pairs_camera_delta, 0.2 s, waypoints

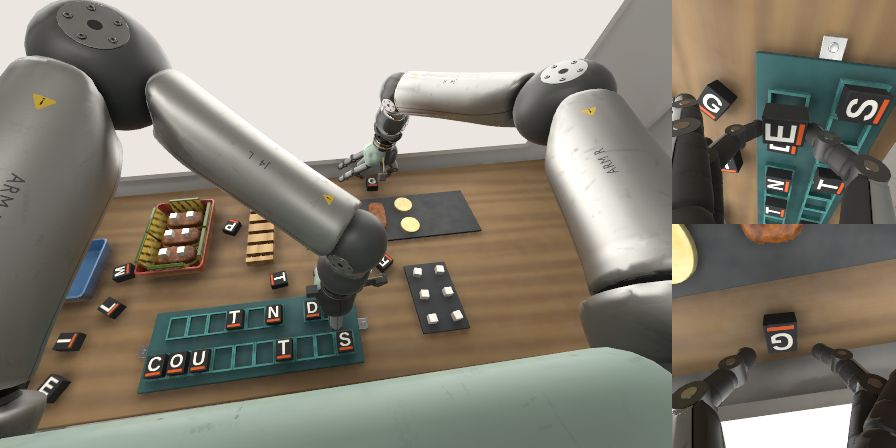R 115 -151 833, -6 40 92, -100 1 -7, 52, tips 0 -36 145, 23 102 129, 0 34 147, -23 102 129. L -12 171 582, -10 48 87, 14 88 -46, 35, tips 0 28 145, 23 -84 143, 0 -25 147, -23 -78 145. Base. Camera 639, 0 -59 -81

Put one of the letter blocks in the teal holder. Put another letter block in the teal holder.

R: position x=-2 y=+1 z=+0 grip=+1 thumb thumb_x=+0 thumb_y=-1 thumb_z=+0 index index_x=+0 index_y=+0 index_z=+0 middle middle_x=+0 middle_y=+0 middle_z=+0 ring ring_x=+0 ring_y=+0 ring_z=+0 | L: position x=-2 y=-1 z=+1 rotation rx=+0.0 ry=+0.0 rz=-0.1 grip=-15 thumb thumb_x=+0 thumb_y=-8 thumb_z=-2 index index_x=+0 index_y=-4 index_z=-3 middle middle_x=+0 middle_y=+12 middle_z=-3 ring ring_x=+0 ring_y=+0 ring_z=+0 | base forward=+0 left=+0 turn_left=+0.0
